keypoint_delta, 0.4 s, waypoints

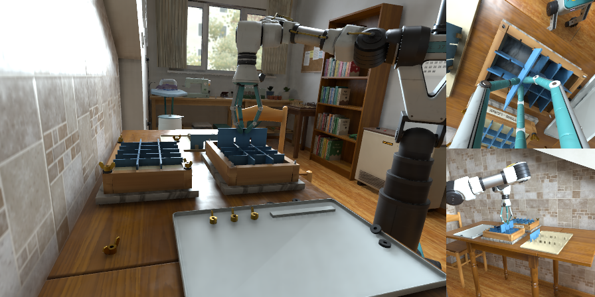R 74 155 834, 1 100 -3, 25 -4 -97, 6, tips 0 -7 200, 9 5 201, -9 6 201. Base. Camera 288, 1 26 97, 100 -5 0

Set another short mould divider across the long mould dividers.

R500509500502500494499500506t500508498i496494498m503495499 B500500500
